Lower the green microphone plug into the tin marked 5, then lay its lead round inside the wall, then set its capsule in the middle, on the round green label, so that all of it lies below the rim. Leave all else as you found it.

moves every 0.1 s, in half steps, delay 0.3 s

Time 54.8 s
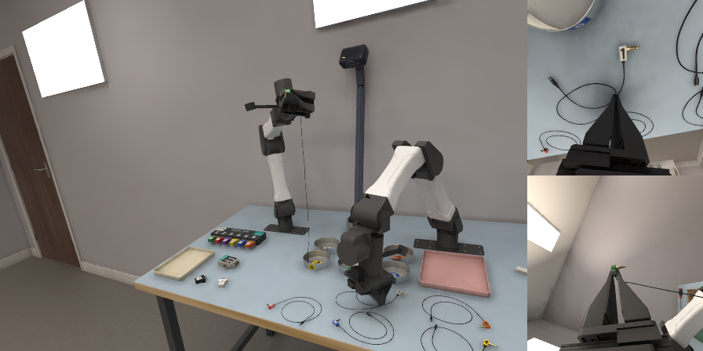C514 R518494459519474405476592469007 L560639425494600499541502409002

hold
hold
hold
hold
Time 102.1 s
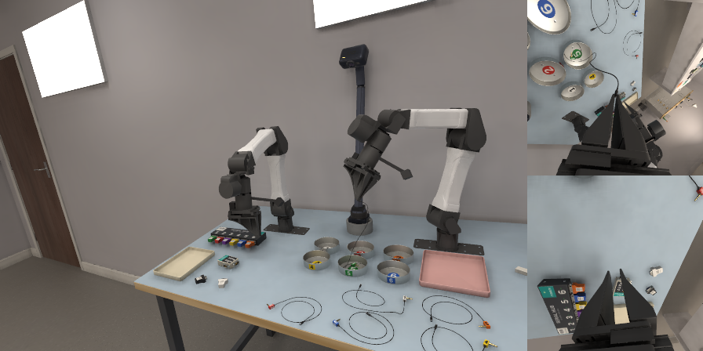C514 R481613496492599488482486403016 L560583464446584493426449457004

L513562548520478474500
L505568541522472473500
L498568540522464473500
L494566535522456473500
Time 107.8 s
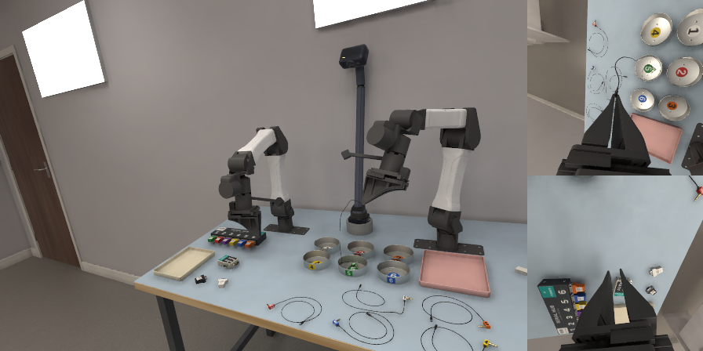C514 R481613496492599488482486403016 L563581455460589477552543574004

L513508502
hold
hold
hold
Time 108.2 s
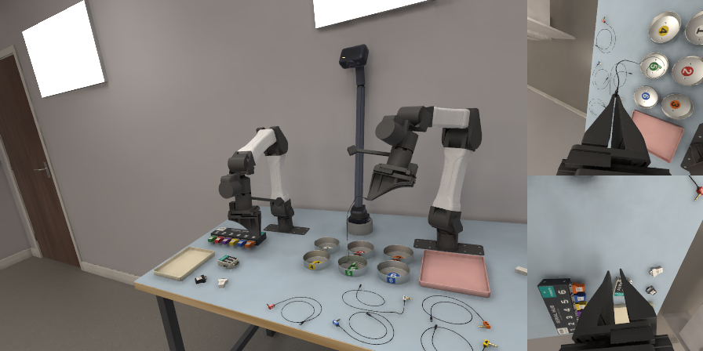C514 R481613496492599488482486403016 L565580453459588474549545575004

hold
hold
hold
hold
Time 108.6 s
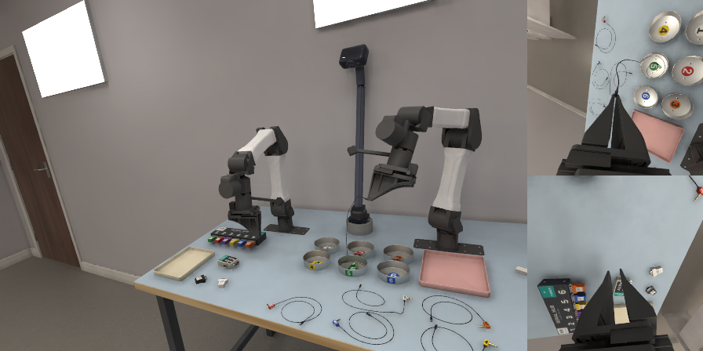C514 R481613496492599488482486403016 L565580453459588474549544575004

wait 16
L511506504500502497500
L518508500496508493500
L527512495492518485500
L539516490486528478500
L550520488483538472500
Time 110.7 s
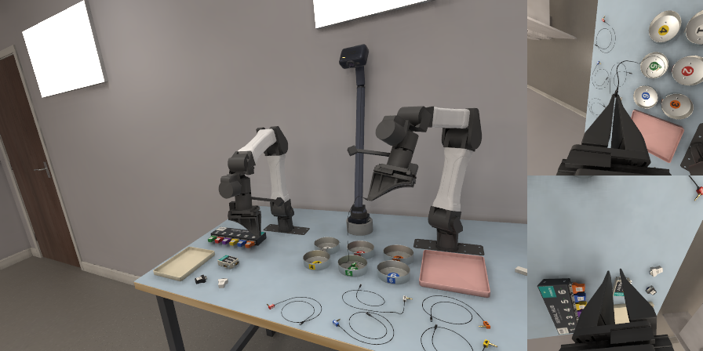C514 R481613496492599488482486403016 L565580453459588474549545575004

L554522492481548469500
L557522495479552468500
L559520501481556466500
L562520507482556468500
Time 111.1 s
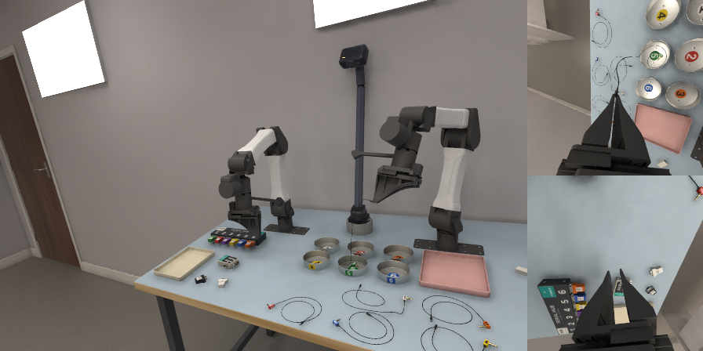C514 R481613496492599488482486403016 L570582451464589473561544566004

L564520515483558469500
L564518524485558471500
L564518534487552474500
L565520544493544477500
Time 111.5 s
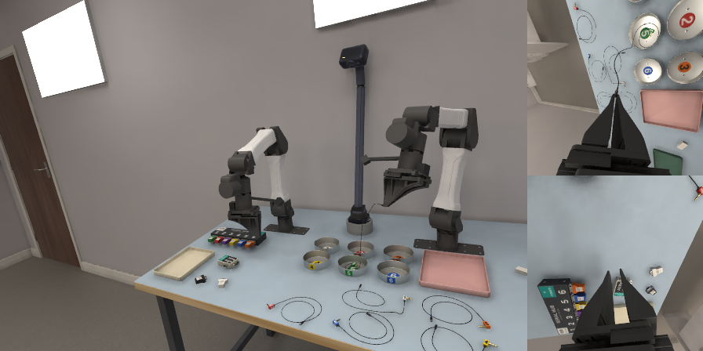C514 R481613496492599488482486403016 L577585452470592474580539546004

L565528552500532479500
L560534556507520481500
L553538560511510485500
L544538562513500488500
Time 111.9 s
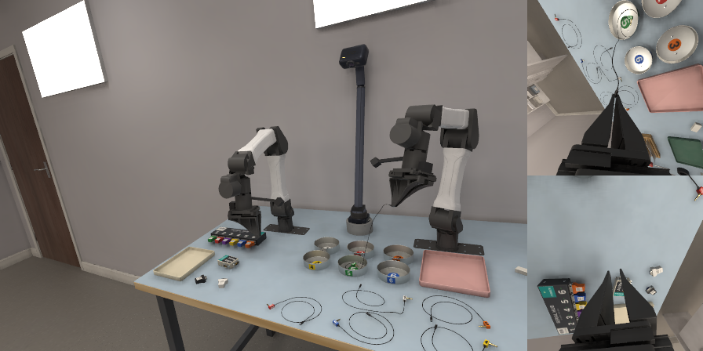C514 R481613496492599488482486403016 L584587456473593475590534526004

L536538562516488494500
L526540560519476497500
L516542555521468497500
L507544553524464494500
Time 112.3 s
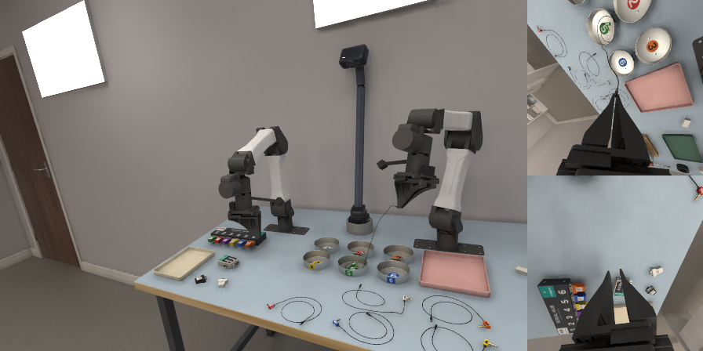C514 R481613496492599488482486403016 L590592463477595480593528524004

L493544546525464492500
L480544541525464492500
L468546533522466491500
L456548526520466493500
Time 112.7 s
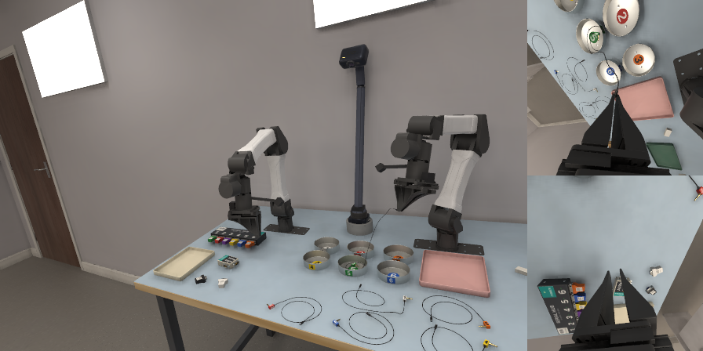C514 R481613496492599488482486403016 L592598471481597486590523537004

L445546514516468494500
L437542505511470498500
L441534499508476501500
L448528495507480502500
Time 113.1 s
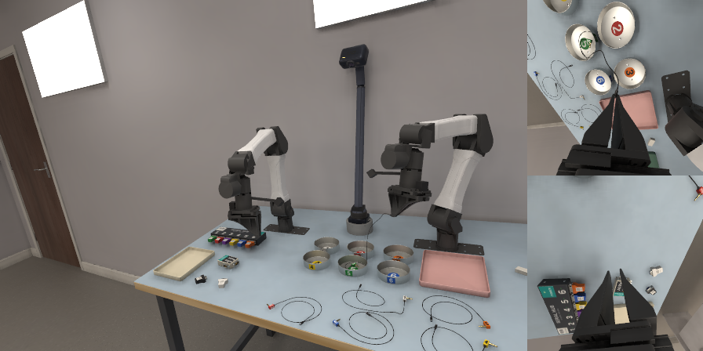C514 R481613496492599488482486403016 L588604475489599493586513549004

L463520498
hold
hold
L491508505
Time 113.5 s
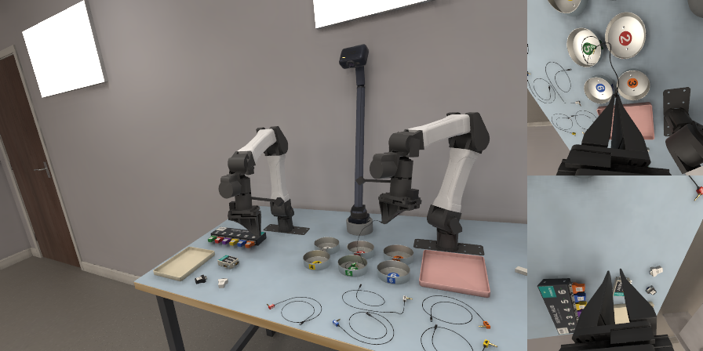C514 R481613496492599488482486403016 L582608475490599495581511558004

L494508505
R503496503500498497506 L494508505
R500496503500502497500 L484500506501500501500
R496496504500506497500 L467488508501500504500
